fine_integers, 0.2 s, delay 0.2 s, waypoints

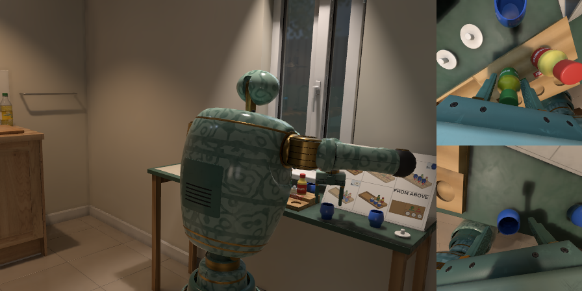R 407 -189 851, -1 -1 -100, 50 -87 0, 78. L 521 77 856, 1 1 -100, -71 -70 -1, 52. Base. Camera -964 -848 1314, 72 67 -17, 68 -73 3
40736,-18885,85101,30340,8060,-183,7822,52108,7745,85560,-28880,12136,-72,5213,0,0,0

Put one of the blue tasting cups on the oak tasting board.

40694,-18866,82747,30371,8130,-188,7821,52036,7680,87201,-28975,12026,-96,5213,3,-26,2
